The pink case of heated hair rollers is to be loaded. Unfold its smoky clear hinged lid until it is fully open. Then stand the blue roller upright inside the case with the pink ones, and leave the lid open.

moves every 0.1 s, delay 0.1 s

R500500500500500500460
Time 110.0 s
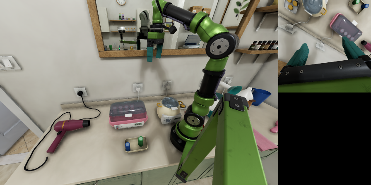C533 R523534388500600500441500419094e569510335

R497506495502502501460
R491516486505505503460
R485524477507508505500
R481530471509511506460
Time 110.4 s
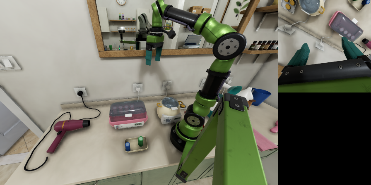C533 R520539384497600505437502423083e573510332

R479533468510512506460
R479533468511512507460
R480533468511513507460
R480533468510513507467
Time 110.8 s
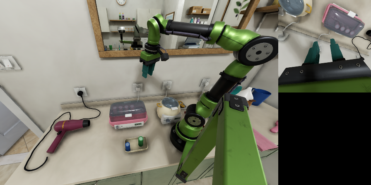C533 R511554370490597522424507436025e584512324

R480533468510512507500
R480533468510512507500
R480533469510513507500
R481533469510513507500
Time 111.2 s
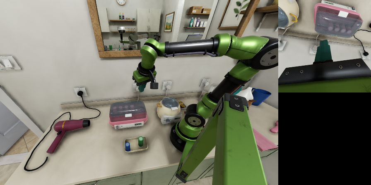C533 R501571354487590542411508455000e586513320

R481533468510512507500
R480533468510512507500
R481533469510512507500
R482532469510512507500
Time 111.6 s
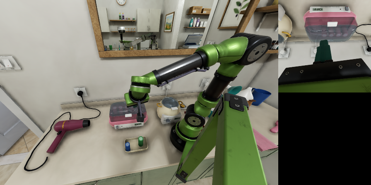C533 R494584342487582556405506470000e576511323

R484526472508510506500
R487519479506507505500
R492512488504504503500
R497505496501502502500
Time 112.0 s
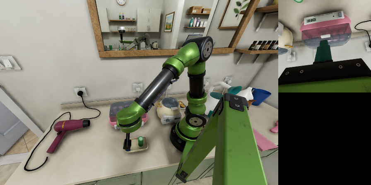C533 R488594331489574567401501483000e549514335

hold
R500500500500500500500
hold
hold
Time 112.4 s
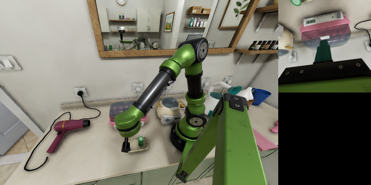C533 R487595331489573567401500484000e546515335

R500507505
R499519511
R498528516501500500500
R498533518
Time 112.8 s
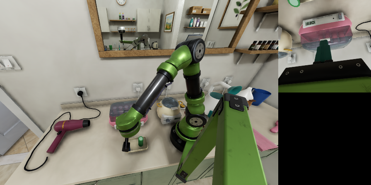C533 R487600334489573568401500484000e544515336

R498531518
R498526518501500500500
R498520519
R498515519501500501500
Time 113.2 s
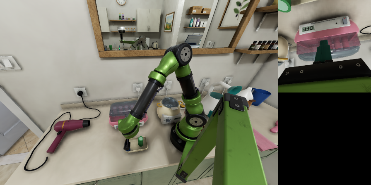C533 R486613342490572569401501485000e536519340

R497505516501500501500
R498493510
R499484506499500500500
R500480502496500499500
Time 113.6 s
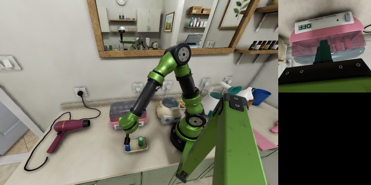C533 R485613348489571569401500485000e536519342

R500477502493500499500
R499474503491500499500
R499471507489500498500
R499469511487500497500
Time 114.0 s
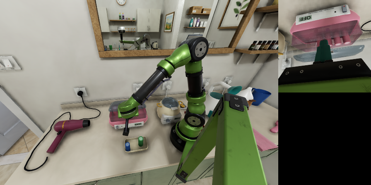C533 R485602349490579561401500485000e548514340

R498468515485500497500
R496469518485500498500
R496471522485500498500
R496474526485500497500
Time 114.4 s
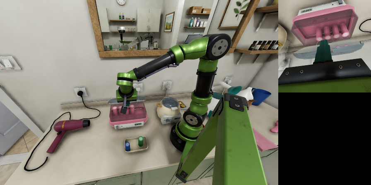C533 R484589356493591542401500485000e560511335

R496478528486500497500
R495483530486500498500
R495487530487499498500
R496491528488499498500
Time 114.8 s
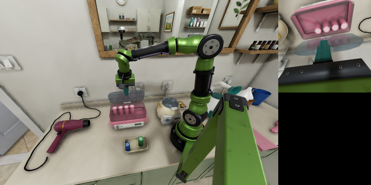C533 R482579369497598520401500485000e559512340

R497494524490500498500
R497497520492500499500
R497499517493500499500
R498500515494500499500e494507519
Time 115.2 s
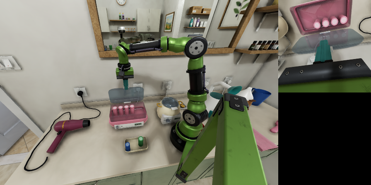C533 R480577379499600505401500484000e555514350

R498500513496500499500
R498501511
R498501507
R500500503500500500500
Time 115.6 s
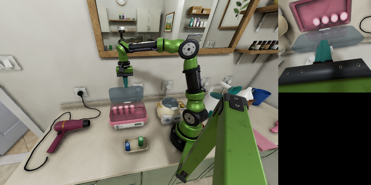C533 R479577385500600500401500484000e552517357

R500500501
hold
R500500500500500500540
R501505493500500500540
R502512481500500500540
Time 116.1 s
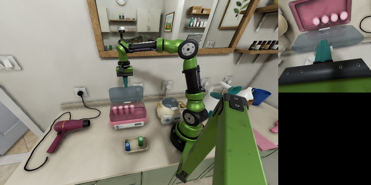C533 R479577385500600500401500484000e552517357

R503519468500500500540
R503524460500500500540
R503527457500500500535
R504527456
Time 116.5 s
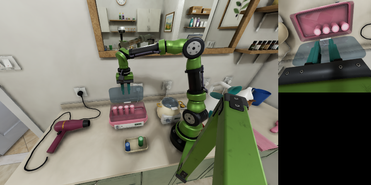C533 R480585372500600500401500485032e554515351

R504526456
R504527456
R504527456
R504527457
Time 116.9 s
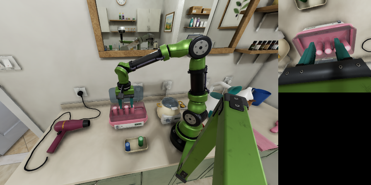C533 R482599350500600500401500484052e554513345

R504526457
R504526456
R504527457
R504527458e481506503
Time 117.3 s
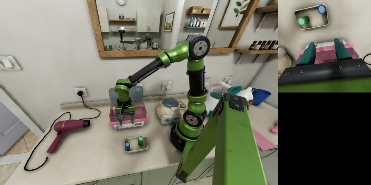C533 R484611331500600500401500484052e549514344

R503522464e481507502
R502516473e485505500
R501509484
R501504494
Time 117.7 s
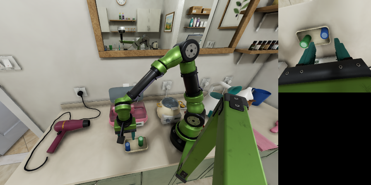C533 R485619318500600500401500484052e543517344

hold
R500500500
hold
R500506499
R500517499
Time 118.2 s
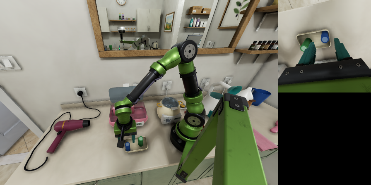C533 R486620316500600500401500484052e542517344

R500524499
R499523499500500500482
R500520499
R500518500
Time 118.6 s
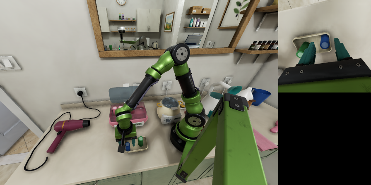C533 R485629316501600500401500484052e536520345

R500512500
R500505500
hold
R500500500500500500466
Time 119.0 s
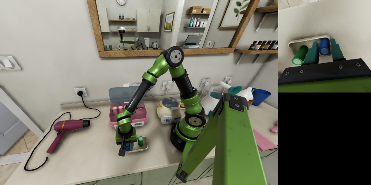C533 R485634316500600500401500484034e532522346

hold
hold
hold
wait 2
R500485500
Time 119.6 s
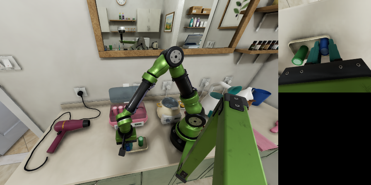C533 R485634316500600500401500484025e532522346

R500470501
R499462508
R499459516e530487500
R498461526
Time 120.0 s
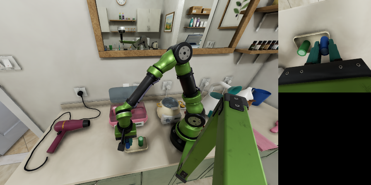C533 R485623317500600500401500484025e540518345

R498465535
R498466538
R498467539
R498472542
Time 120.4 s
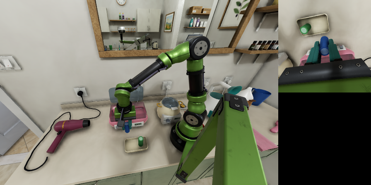C533 R484607331500600500401500484025e552513343

R498479544
R498490545
R498500544
R498505536
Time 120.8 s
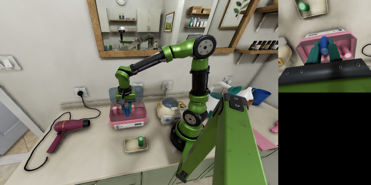C533 R484598350500600500401500484025e556513344

R498506525
R499503514
R500501505
hold
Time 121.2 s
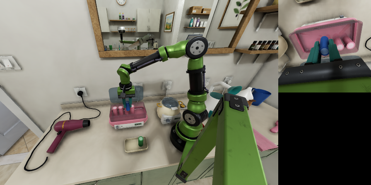C533 R483599362500600500401500484025e554514349

hold
R500513499
R500526499
R500532500
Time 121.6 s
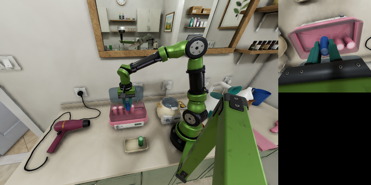C533 R483602362501600500401501484025e554514350

R500531500
R500525500e492506513
R500517500
R500513500
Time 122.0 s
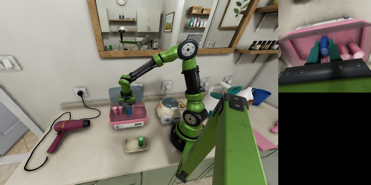C533 R483615362501600500401501484025e549517355

R500511500
R500507500
hold
hold
